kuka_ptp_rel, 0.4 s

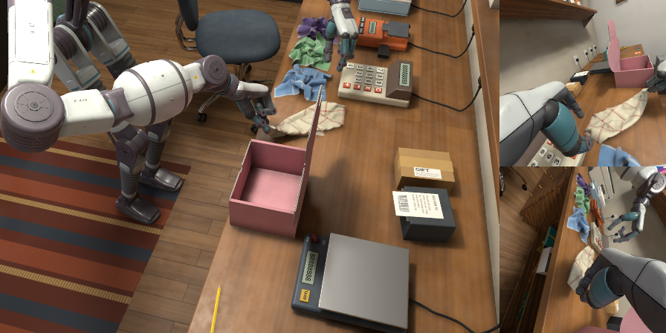R joints 78 55 -85 122 21 -44 5, 639 -121 818, 54 -20 -82, 33 94 -1, 0, tips 14 53 152, 29 59 154, 9 55 79. L joints 54 38 -26 99 70 -65 -9, 745 163 895, -3 -31 -95, -77 62 -17, 27, tips 21 -25 153, 22 -91 155, 9 -54 93. Torso joints 475. Base. Camera 1005 -1024 1743, -28 60 -75, 91 42 0

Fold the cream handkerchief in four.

R: PTP_REL {A1 0.02, A2 0.05, A3 -0.03, A4 -0.05, A5 0.03, A6 0.12, A7 0.00}
R: GRIP(0.2)
L: PTP_REL {A1 0.96, A2 -0.88, A3 -1.00, A4 -0.80, A5 -1.11, A6 -0.39, A7 0.15}
L: GRIP(23.1)
L: SET_thumb({thumb_x -0.1, thumb_y -2.7, thumb_z 0.0})
L: SET_index({index_x 0.4, index_y 3.1, index_z 0.1})
